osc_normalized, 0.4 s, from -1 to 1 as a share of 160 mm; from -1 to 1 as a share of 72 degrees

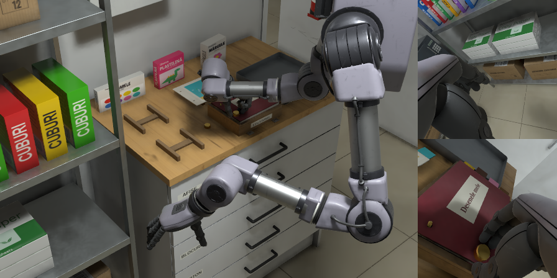R 355 -372 74, 0 0 -100, -68 -74 -1, 28, tips 15 25 124, 22 68 126, 5 68 125, -11 40 66, -27 38 59. L 382 348 179, 0 0 -100, -100 0 0, 96, tips 15 12 123, 26 -105 124, 5 -106 125, -16 -106 122, -40 -102 103. Base. Camera 112 1356 1239, 15 -79 -59, -98 -19 0

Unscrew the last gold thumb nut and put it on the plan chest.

[0.009, -0.006, -0.019, -0.001, 0.003, -0.037, 0.96, 0.000, 0.042, 0.000, -0.009, -0.051, 0.001, 0.000, -0.045, 0.000, 0.000, 0.000, 0.000, 0.000, 0.000, 0.000, 0.000, 0.000, 0.000, 0.000, 0.000, 0.000, -1.00, 0.000, 0.000, 0.000, 0.000, 0.000, 0.000, 0.000, 0.000, 0.000, 0.000, 0.000, 0.000, 0.000, 0.000, 0.000, 0.000, 0.000, 0.000]
